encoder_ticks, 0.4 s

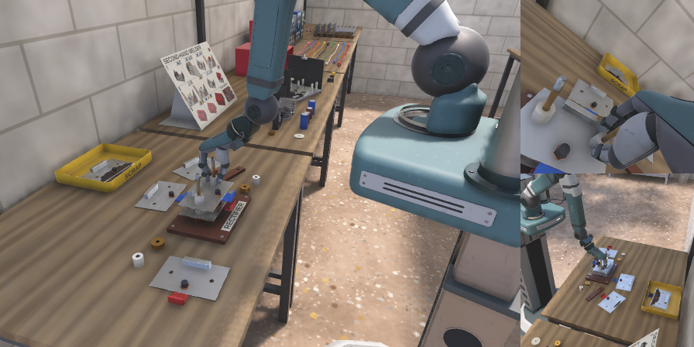R joints -8 45 128 -33 3, 521 84 89, 4 4 -100, 99 10 4, 13, tips 15 32 124, 24 59 126, 6 60 125. Torso joints 764. Base. Camera -23 687 552, 48 -73 -49, -83 -56 2
1955,2563,3506,1676,2086,13,15,32,124,24,59,126,6,60,125,764,0,0,2048

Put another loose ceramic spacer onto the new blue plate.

1954,2562,3506,1677,2086,12,15,31,124,24,60,126,6,61,125,763,0,0,2048
